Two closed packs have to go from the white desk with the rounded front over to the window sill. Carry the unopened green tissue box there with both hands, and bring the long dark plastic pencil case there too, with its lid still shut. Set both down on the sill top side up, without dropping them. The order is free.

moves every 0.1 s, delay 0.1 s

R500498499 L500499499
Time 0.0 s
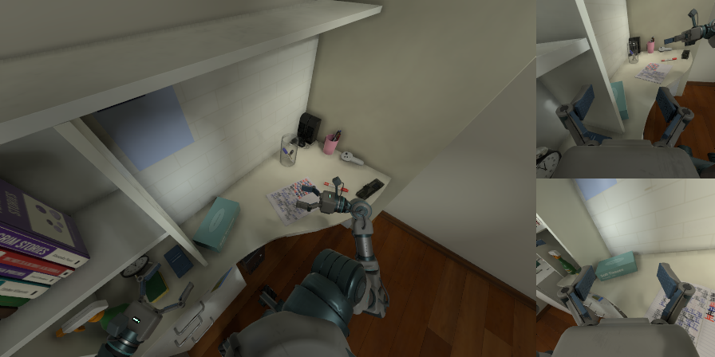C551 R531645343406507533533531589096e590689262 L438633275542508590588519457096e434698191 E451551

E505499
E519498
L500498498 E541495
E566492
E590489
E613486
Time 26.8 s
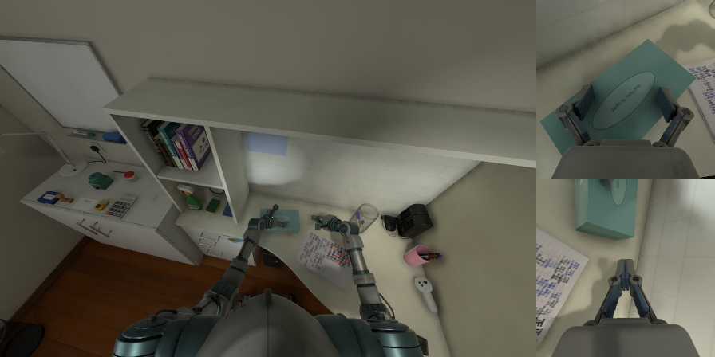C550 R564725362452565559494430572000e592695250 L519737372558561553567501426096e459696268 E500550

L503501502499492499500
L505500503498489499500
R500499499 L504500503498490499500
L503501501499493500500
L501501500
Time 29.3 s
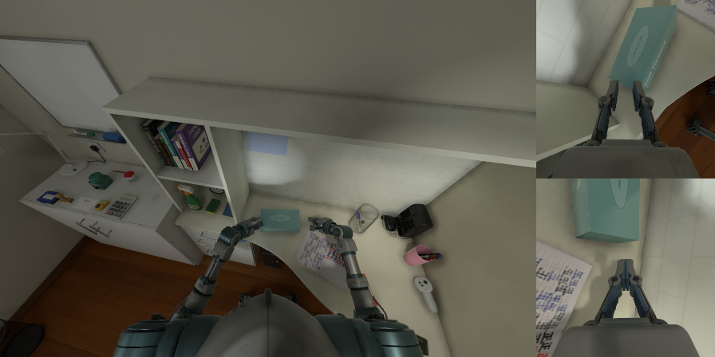C550 R560730362458565564500430571000e586698247 L487715353548564560525556421022e424700253 E500550

R497501499500501500500 L484525522508511511491e478490521
R498500499 L484525522507511511500
R498499499500501500500 L485522520507510510495
L489516514505507507500
R499499498 L493509507503504504500
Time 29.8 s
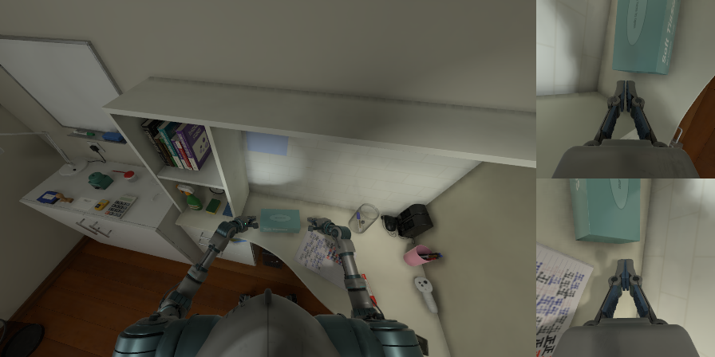C550 R560731361459565564502430572000e585698247 L479729365547565559498568427000e415695262 E500550

L497503503
hold
L500499499500500500500
hold
R499499500 L500500499
R496505501 L503506501
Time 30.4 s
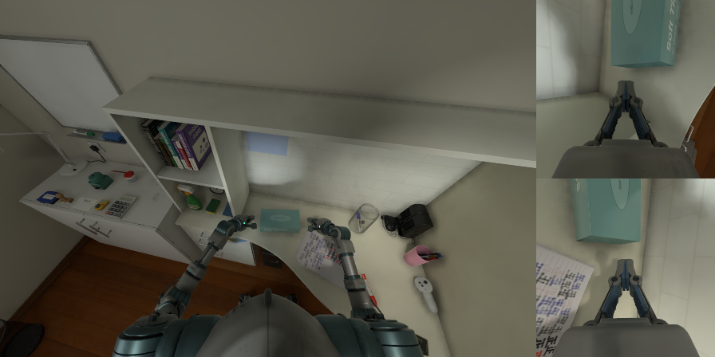C550 R559731361459565564502430572000e585698246 L478731366547565559494570428000e415695263 E500550

R491512503 L507513504
R487519504 L510519507
R485522505 L511523508500501500500
R486518504500499499500 L511518506
R488510502 L509510503
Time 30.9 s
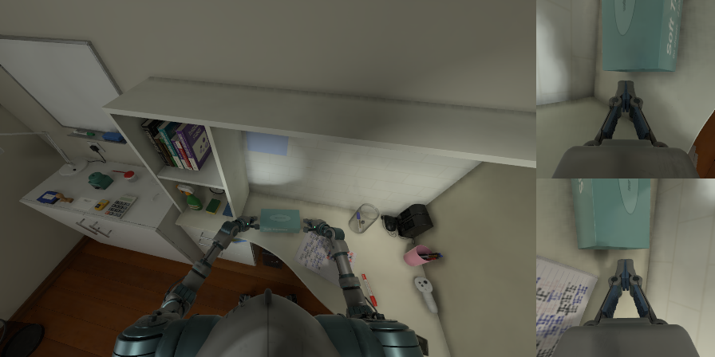C550 R554740364459565564502430572000e580699249 L483741369548565559494569428000e422695267 E500550

R490503500 L508503501
R492500499 L507500499
hold
L503498498
hold
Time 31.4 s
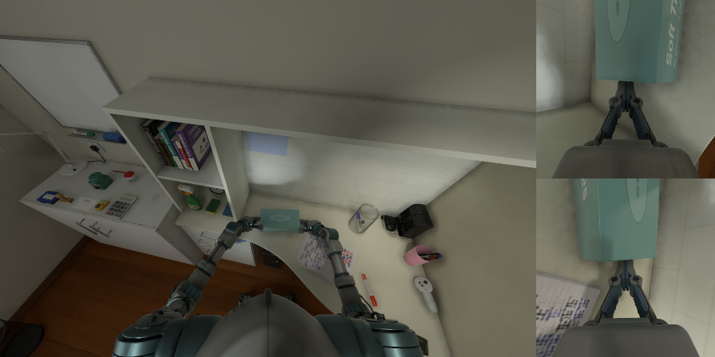C550 R550742364459565564501430572000e579700250 L486743370548565559493569428000e424696267 E500550

hold
R497491498e496501500 L502491497
R497482496 L502482495
R497473494 L502473494
R497469492 L501468492
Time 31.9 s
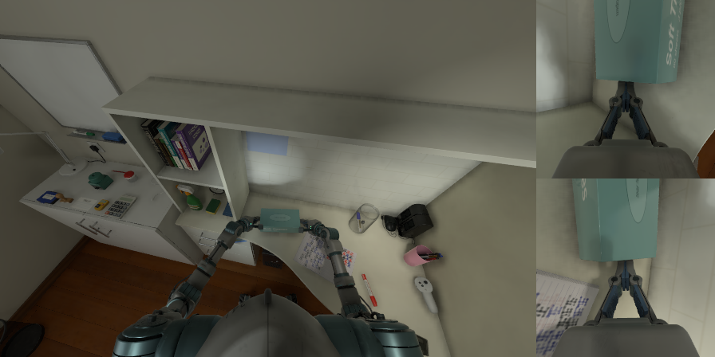C550 R550738363460565564501430572000e579700248 L486738369547566559493569428000e423696265 E500550

R495467491 L500466491e490498498
R494466491 L499466490e489497499
R492462490 L497462489e489497498
R489459489e499500501 L494459487500500499500e489497498
R487456488500498501500e498500503 L492456485e487497499
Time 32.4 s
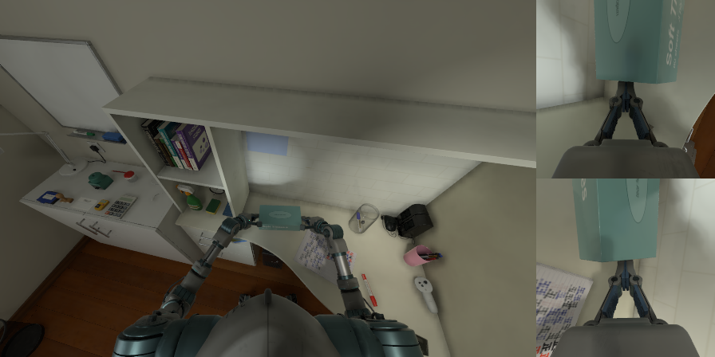C550 R548720359460566564501430572000e580700246 L484720365547566559494569428000e417695264 E500550

R486454487e499500506 L491454484e487496500
R486454486e500499508 L491454484500500499500e487495502
R485455486500498501500e499498511 L490455484
R485455487e498497515 L490455484
R485454487500498501500e498497518 L490454484500500499500
